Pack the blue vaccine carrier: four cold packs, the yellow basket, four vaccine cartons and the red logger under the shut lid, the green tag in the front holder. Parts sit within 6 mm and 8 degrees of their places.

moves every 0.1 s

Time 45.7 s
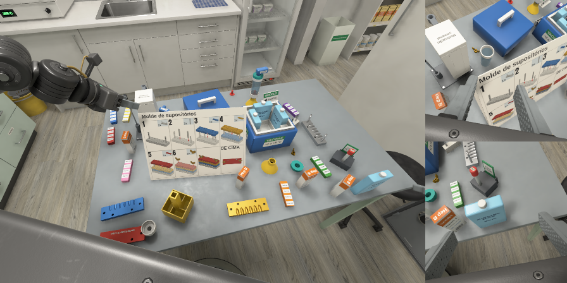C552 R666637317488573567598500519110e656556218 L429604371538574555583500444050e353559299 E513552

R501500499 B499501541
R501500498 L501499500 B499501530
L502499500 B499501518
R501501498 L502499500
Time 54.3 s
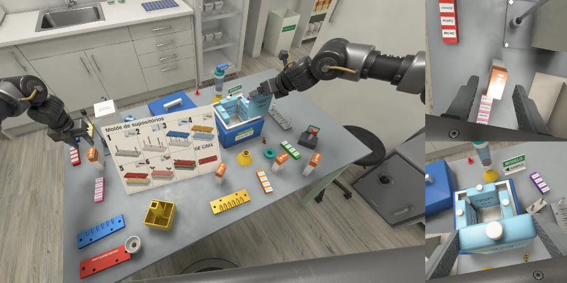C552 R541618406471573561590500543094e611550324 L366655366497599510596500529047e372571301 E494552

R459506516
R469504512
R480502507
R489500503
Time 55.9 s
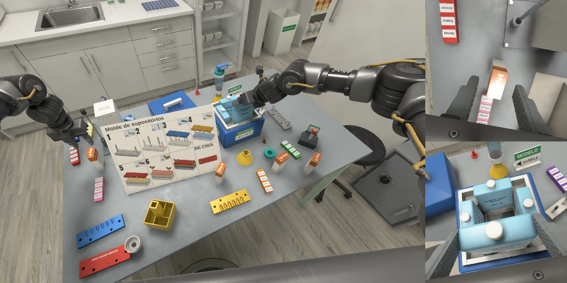C552 R529635411471573562591500543094e595560332 L366655366497599510596499529047e372570301 E494552

R501527498
R501527497
R501526497
R501524498
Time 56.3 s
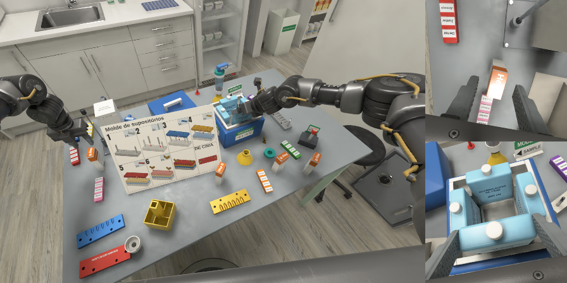C552 R529647411471573562591500542094e594568331 L366655366497599510596499529047e372570301 E494552

R501523498
R500521498
R500518498
R501514498
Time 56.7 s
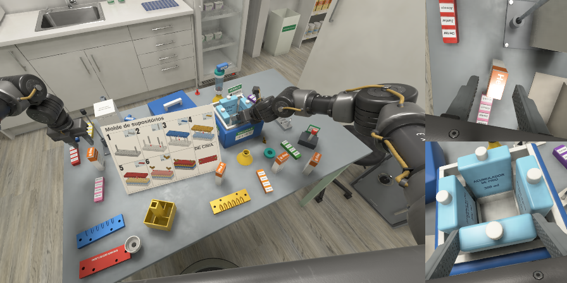C552 R529656410471573562590500543094e592574331 L366655366497599510596499529047e372570301 E494552

R501509499
R501504499
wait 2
R500500499500500500510
hold
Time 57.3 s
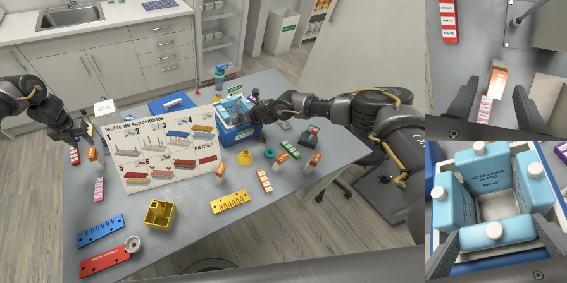C552 R530658410471573562590500543094e591576330 L366655366497599510596499529047e372570301 E494552

hold
hold
hold
hold
R500495500
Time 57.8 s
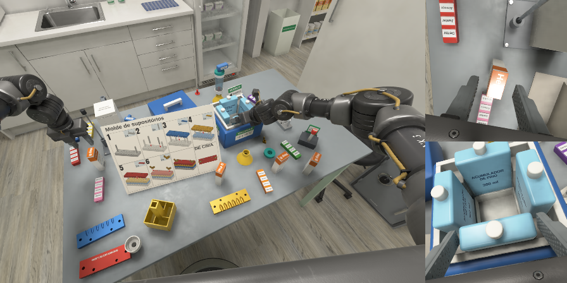C552 R529658410471573562590500543104e591576331 L366655366497599510596499529047e372570301 E494552

R500487501
R500476500
R500465497e509476502
R500464485500497500500e518473498
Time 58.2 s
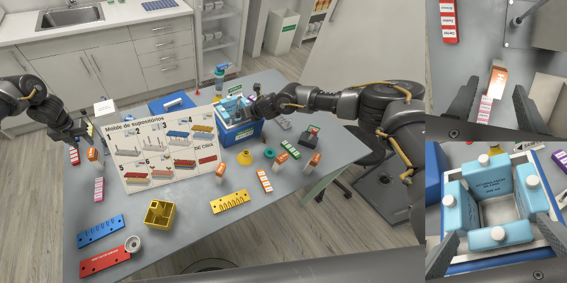C552 R529649410471573562590500543104e594570331 L366655366497599510596499529047e372571301 E494552

R500473469500492500500
R496487455500489500460
R487494449501487500460
R476499448500485501460
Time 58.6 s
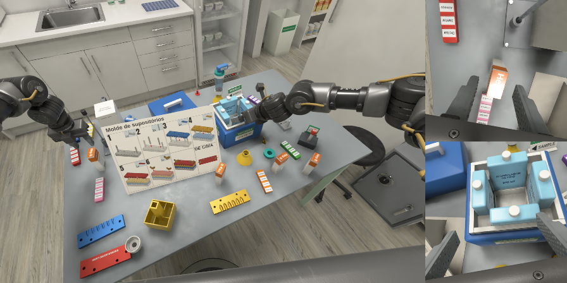C552 R527642394463572558584499554101e604565327 L366656366497599510596499529047e372571301 E494552

R467501449500485501460
R462501453500485501460
R459501454500485500500e490503505
R459500456500486501500e486502507
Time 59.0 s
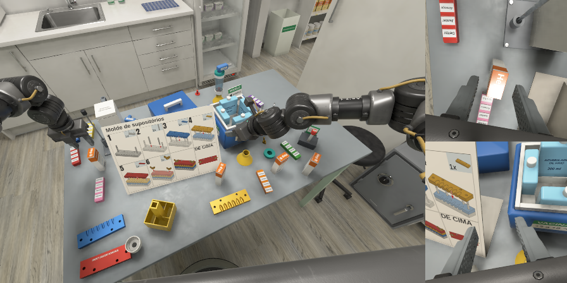C552 R513642374451572549570499571047e604566327 L366656366497599510596499529047e372571301 E494552

R457499456500486501500
R457500456500486501500
R457500457501486501500
R457500457500486501500
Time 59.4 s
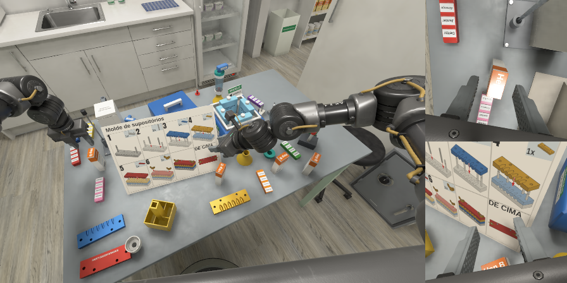C552 R495642356441571539555499583047e596569330 L366655366497599510596499529047e372571301 E494552

R457500457500486501500
R458500457500486501500e469504510
R458500456500486501500e465505509
R459500457500487501500
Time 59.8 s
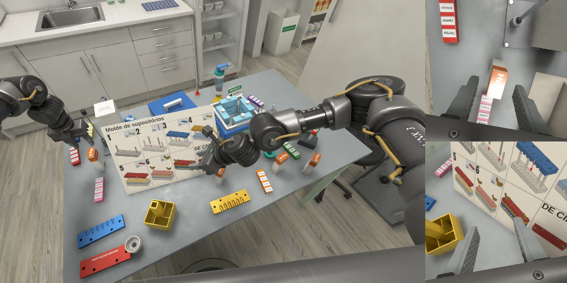C552 R478642338434570527538500593047e583571334 L366655366497599510596499529047e372571301 E494552

R459501456500487500500
R460503456500488500500
R460504455500490501500
R464506458500493501500
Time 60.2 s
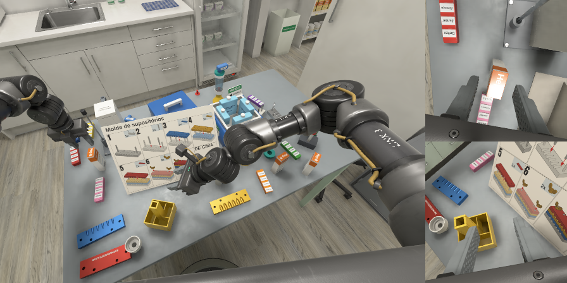C552 R461643320430570516522500598047e566576335 L366655366497599510596499529047e372571301 E494552

R469507462500495501500e462512497
R477508470500497500500e469510496
R485506481
R492504490
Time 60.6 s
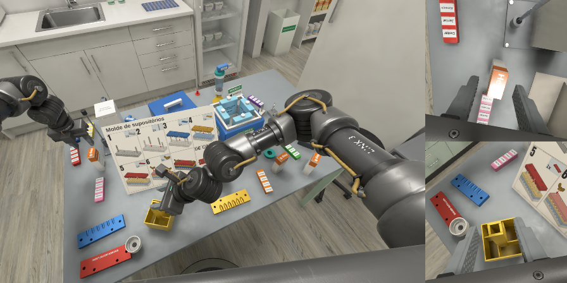C552 R451646307429570512517500599047e554581334 L367656366497599510596499529047e372571301 E494552

R498501496
hold
hold
hold
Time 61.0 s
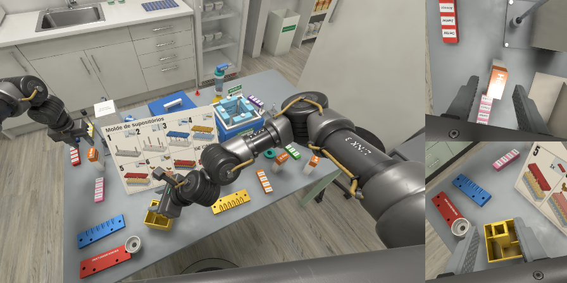C552 R450647306429570512517500599047e552582333 L366656366497599510596499529047e372571301 E494552

R497505501
R494511501
R492516501
R491519502500500500493
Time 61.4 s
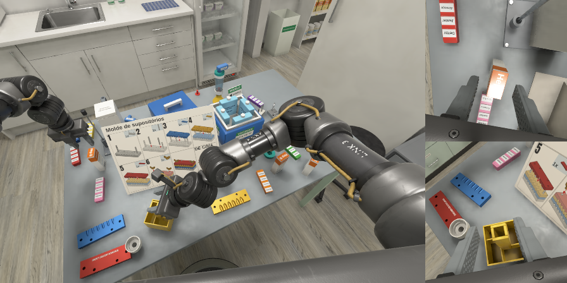C552 R448650306429570512517500599047e551585332 L367656366497599510596499529047e372571301 E494552

R493520502
R495520501
R497518500
R497516500500499501494
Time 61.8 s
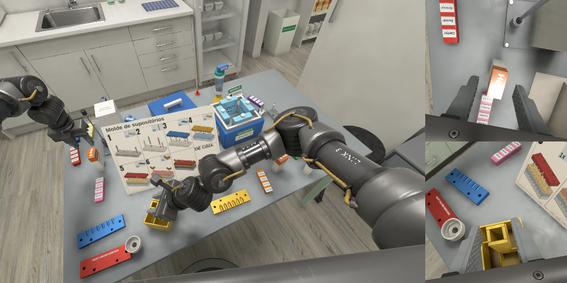C552 R446659307429570512517500599040e550591329 L367656366497599510596499529047e372571301 E494552

R498511500
R500508500500500500500
hold
R500501500
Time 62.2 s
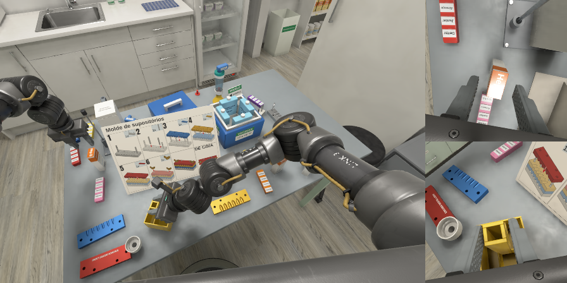C552 R445662307429570512516500599034e550594328 L366656366497599510596499529047e372571301 E494552

hold
R500500500500500500493
hold
hold
R500500500500500500493
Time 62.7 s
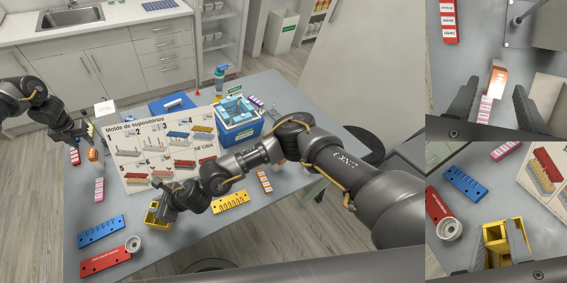C552 R445662307429570512516500599027e550594328 L366656366497599510596499529047e372571301 E494552

hold
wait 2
R500499500500500500493
R500495500 L501498499501501500500
R500488500 L503495496503502500500
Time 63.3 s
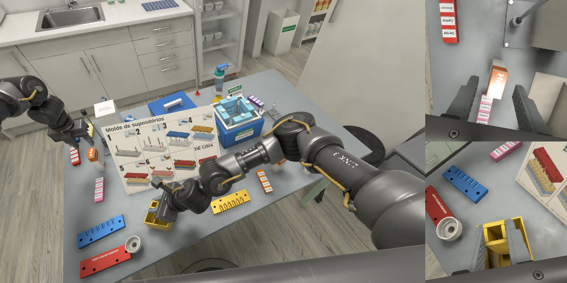C552 R445662307429570512516500599025e549593328 L367655366497599511596499529047e371571300 E494552

R501475500 L506489492506504501500
R503460500500501500500 L510482487509508502500
R508449502500502500500e501461516 L513476484512511503500
R515446506500504500500e505456516 L515472482514512502500
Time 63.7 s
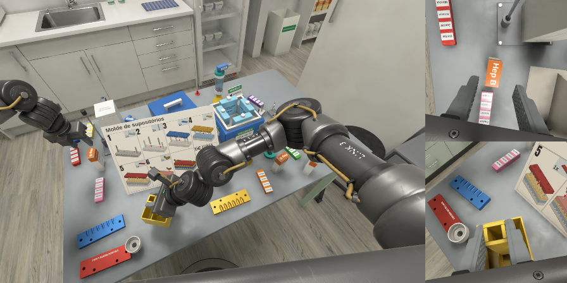C552 R447647307429570512518500598025e550583333 L370649361496597523598500519047e359570288 E494552

R524450510500506500500e512454515 L517471482514513501500
R533454515500508500500e520455512 L518471482514513501500
R539460518500509500500e526455510 L519471482514513500500
R543464519500511500500e528457507 L519471481514513500500
